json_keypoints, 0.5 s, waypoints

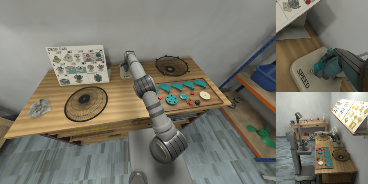R 678 158 77, 0 0 -100, 97 26 0, 24, tips 14 20 104, 17 57 105, 3 57 105. Base. Head -9 53. Camera 14 148 607, 60 -9 -79, -15 -99 0
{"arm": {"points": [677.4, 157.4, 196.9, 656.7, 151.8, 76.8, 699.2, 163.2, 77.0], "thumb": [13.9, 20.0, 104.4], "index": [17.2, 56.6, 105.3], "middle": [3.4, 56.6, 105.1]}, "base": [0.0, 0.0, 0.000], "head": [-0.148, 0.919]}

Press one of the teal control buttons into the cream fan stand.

{"arm": {"points": [670.9, 155.8, 169.9, 656.7, 152.3, 49.9, 684.5, 159.7, 49.8], "thumb": [14.0, 37.1, 100.3], "index": [16.7, 44.6, 101.5], "middle": [3.2, 52.2, 103.8]}, "base": [0.0, -0.2, 0.000]}
